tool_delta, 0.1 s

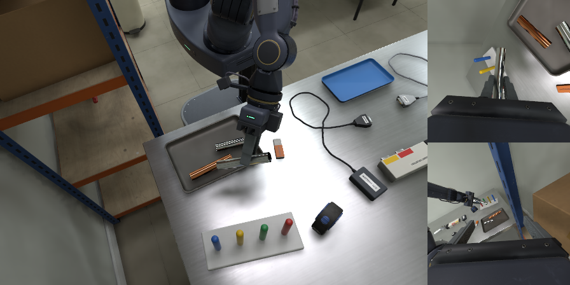R -259 369 705, 21 40 -89, -95 28 -9, 110. L 25 549 296, -25 79 -56, 39 61 69, 21. Camera 716, -8 85 52, 100 9 0

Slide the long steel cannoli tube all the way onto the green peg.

R500500500500500500500 L481481500503490516479
